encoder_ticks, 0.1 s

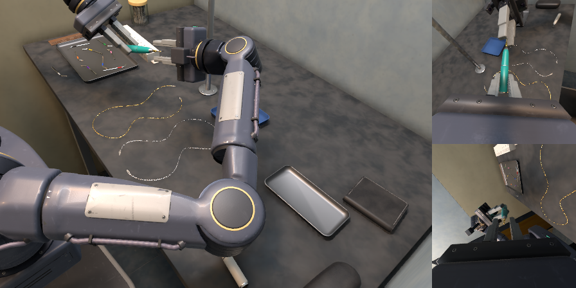R joints 45 79 91 86 -28 67 -139, 494 -42 203, -17 95 -25, -26 -29 -92, 24. L joints 50 41 76 113 141 -31 -45, 474 56 182, 34 -69 -64, -94 -23 -25, 17. Torso joints 452. Camera 104 -582 561, 53 47 -71, 70 -71 5
2561,2952,3084,3027,1727,2811,466,24,2613,2509,2913,3338,3655,1701,1540,17,452

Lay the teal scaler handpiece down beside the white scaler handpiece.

2555,2893,3016,3025,1816,2787,728,24,2614,2508,2914,3337,3657,1700,1538,0,451
